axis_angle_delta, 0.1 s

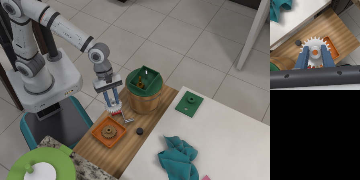R 536 203 254, 47 -8 -88, -15 -99 0, 27. Camera 1208 -97 1306, -51 31 -80, 55 84 -2

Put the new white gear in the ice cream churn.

position: -1.8 5.6 3.6; rotation: 0.00 -0.01 1.00 7.2; gripper: 0.1
